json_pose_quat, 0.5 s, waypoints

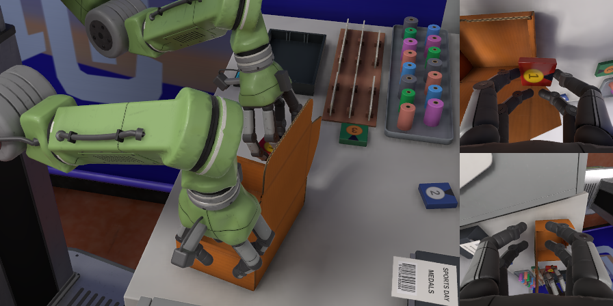R 550 -195 173, -1 26 -97, -100 3 2, 29, tips 18 -23 147, 18 22 147, -18 23 147, -18 -23 147. L 509 107 122, 34 -3 -94, 10 100 0, 49, tips 18 33 147, 18 -32 147, -18 -12 142, -18 12 142. Base. Camera 795 -706 805, -33 70 -63, 91 42 -1
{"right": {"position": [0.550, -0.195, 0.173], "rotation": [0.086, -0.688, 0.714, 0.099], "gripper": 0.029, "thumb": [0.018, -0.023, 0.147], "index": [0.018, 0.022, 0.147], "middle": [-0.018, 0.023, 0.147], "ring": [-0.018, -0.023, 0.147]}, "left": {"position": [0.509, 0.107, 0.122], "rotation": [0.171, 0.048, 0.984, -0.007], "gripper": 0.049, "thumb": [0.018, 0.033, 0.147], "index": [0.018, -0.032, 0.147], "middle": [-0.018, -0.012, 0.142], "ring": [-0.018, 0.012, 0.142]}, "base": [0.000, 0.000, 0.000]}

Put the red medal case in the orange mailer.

{"right": {"index": [0.018, 0.023, 0.147]}, "left": {"position": [0.512, 0.001, 0.093], "rotation": [0.170, 0.047, 0.984, -0.011], "gripper": 0.034, "thumb": [0.018, 0.017, 0.143], "index": [0.018, -0.009, 0.140], "middle": [-0.018, -0.009, 0.142], "ring": [-0.018, 0.009, 0.142]}}
